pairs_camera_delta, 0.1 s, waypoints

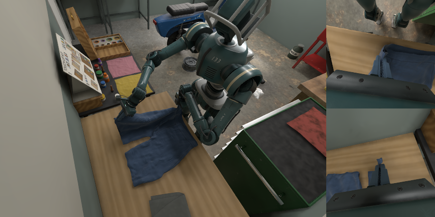R -264 57 979, -63 67 40, -47 -73 49, 4. L 112 -4 1128, -10 52 85, 38 81 -45, 4. Base. Camera 1818, 7 -59 -80

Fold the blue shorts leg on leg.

R: position x=+16 y=+10 z=-38 rotation rx=-0.2 ry=+0.7 rz=+0.5 grip=+1 | L: position x=+11 y=+9 z=-25 rotation rx=+2.0 ry=-0.3 rz=+0.4 grip=-4 | base forward=+0 left=+0 turn_left=+0.0
